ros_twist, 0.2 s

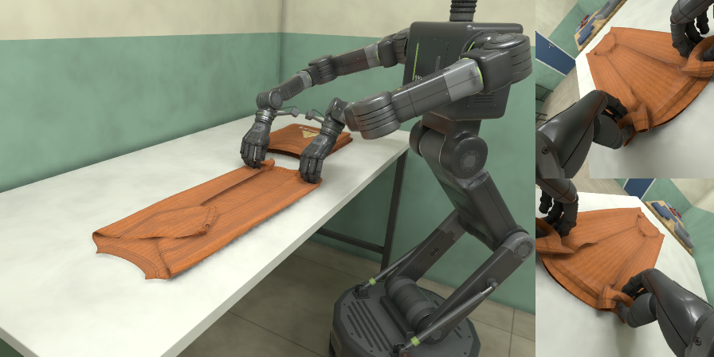R 524 -185 17, 0 1 -100, 57 82 1, 9, tips 16 38 121, 21 61 124, 4 64 124, -13 63 121, -28 65 109. L 386 -49 17, 0 0 -100, -82 -57 0, 10, tips 16 -38 121, 21 -61 124, 4 -64 124, -13 -63 122, -28 -64 109. Base. Camera 760 1086 481, -19 -91 -37, -98 19 3

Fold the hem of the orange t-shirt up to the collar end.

right_twist: {linear: {x: 0.004, y: 0.006, z: -0.003}, angular: {x: 0.00, y: 0.00, z: 0.00}}
right_gripper: {position: 0.000}
right_thumb: {thumb_x: 0.000, thumb_y: 0.006, thumb_z: 0.002}
right_index: {index_x: 0.000, index_y: -0.006, index_z: 0.000}
right_middle: {middle_x: 0.000, middle_y: 0.000, middle_z: 0.000}
right_ring: {ring_x: 0.000, ring_y: -0.005, ring_z: -0.001}
right_little: {little_x: 0.000, little_y: -0.005, little_z: 0.000}
left_twist: {linear: {x: 0.004, y: 0.009, z: 0.004}, angular: {x: 0.00, y: 0.00, z: 0.00}}
left_gripper: {position: 0.000}
left_thumb: {thumb_x: 0.000, thumb_y: -0.015, thumb_z: -0.005}
left_index: {index_x: 0.000, index_y: 0.009, index_z: -0.006}
left_middle: {middle_x: 0.000, middle_y: 0.004, middle_z: -0.005}
left_ring: {ring_x: 0.000, ring_y: 0.006, ring_z: 0.000}
left_little: {little_x: -0.004, little_y: 0.012, little_z: 0.000}
cmd_vel: {linear: {x: 0.000, y: 0.000}, angular: {z: 0.00}}
